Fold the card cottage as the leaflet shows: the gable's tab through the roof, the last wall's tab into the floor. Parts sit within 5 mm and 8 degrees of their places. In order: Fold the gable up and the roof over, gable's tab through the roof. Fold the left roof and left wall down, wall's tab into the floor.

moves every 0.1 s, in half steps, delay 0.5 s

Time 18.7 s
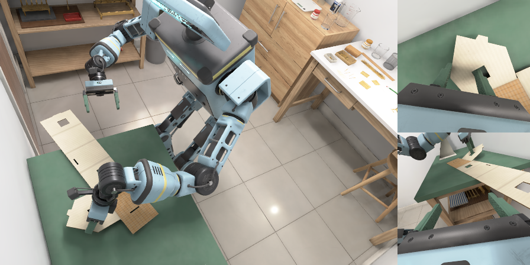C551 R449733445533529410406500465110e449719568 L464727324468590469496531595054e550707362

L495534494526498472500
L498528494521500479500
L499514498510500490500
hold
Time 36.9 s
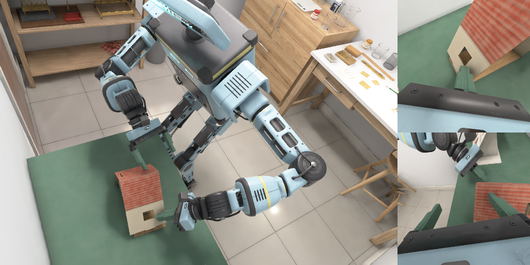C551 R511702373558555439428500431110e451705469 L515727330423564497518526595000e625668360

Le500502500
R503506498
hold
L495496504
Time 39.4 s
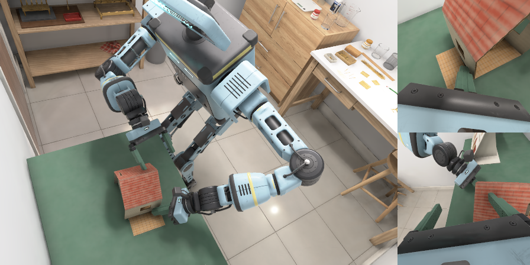C551 R511703373557554438427498432110e451706470 L511733338423564496517526595000e618660356

R501494507 L531452491500494500540e562600554
R499476516 L539444495500488500540e555602561
R498454534 L549436498500484500540
R496438554 L552430505500482500540
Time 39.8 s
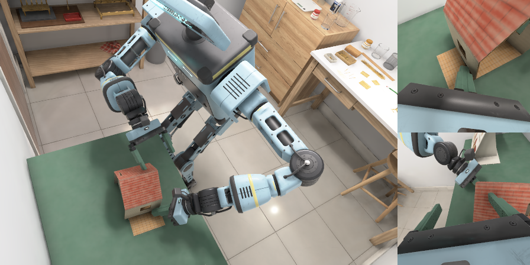C551 R510703373557554438427498431110e451707470 L511731337423564497519526595000e621664358

R497436558 L553436510499482498540
R500446556 L549444511499484498540
R501466537 L530464507500490500534
L511486504
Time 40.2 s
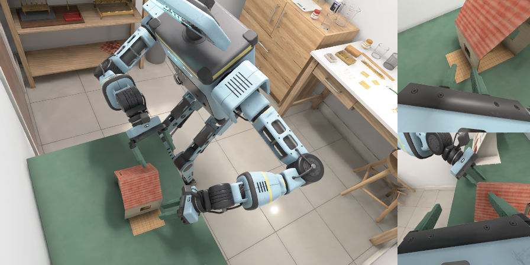C551 R511698377558555439428499431110e449705471 L520719336423564492511526596048e633684370

hold
hold
hold
R501500502
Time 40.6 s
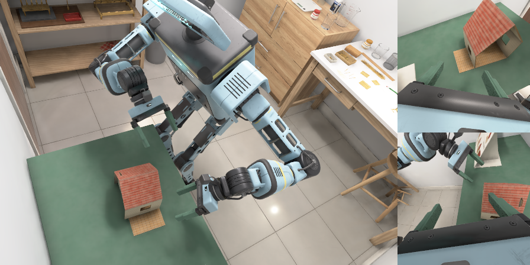C551 R510686388558555439428500431110e444701473 L530708338425564483500526597110e638692380

hold
L497498500
hold
hold
hold
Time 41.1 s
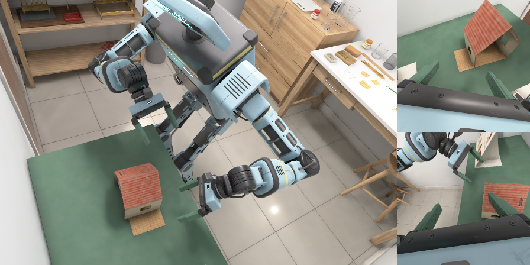C551 R510687388558555439428500431110e444701473 L530708338425564483501526597110e639692380

hold
hold
hold
hold
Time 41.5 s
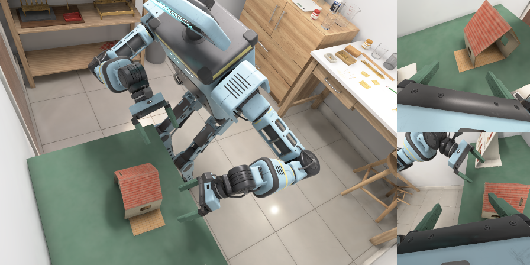C551 R510687388558555439428500431110e444701473 L530708338425564483501526597110e638692379

hold
hold
hold
hold
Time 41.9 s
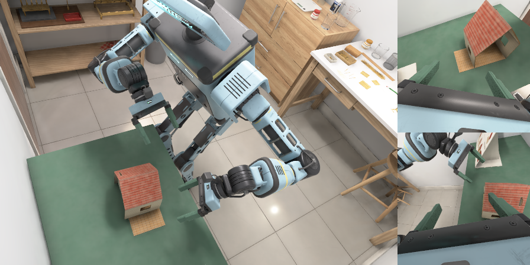C551 R510687388558555439428500431110e444701473 L530708338425564483501526597110e638692379

hold
hold
hold
hold
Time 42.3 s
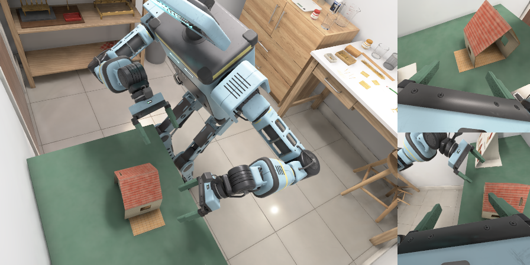C551 R510687388558555439428500431110e444701473 L530708338425564483501526597110e638692379

done
